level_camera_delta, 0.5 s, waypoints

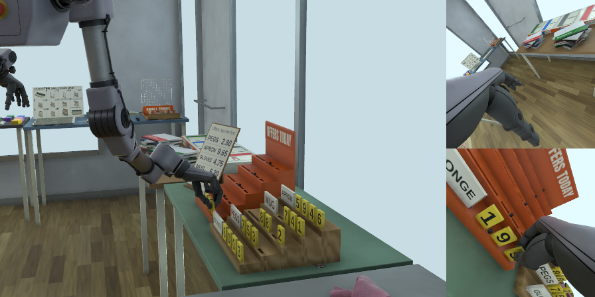R -44 487 1562, 31 90 -31, 92 -20 34, 0, tips 15 39 124, 21 54 125, 5 54 125, -12 42 56, -28 40 51. L -837 201 2017, 0 100 0, -24 0 -97, 96, tips 15 12 123, 26 -105 124, 5 -106 125, -16 -106 122, -40 -102 103. Base. Camera 547, 0 19 98, 100 2 0

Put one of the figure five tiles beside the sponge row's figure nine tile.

R501502501497500503499t507541476i498479489m500480488r500500500l500500500 L500500500 B500500500
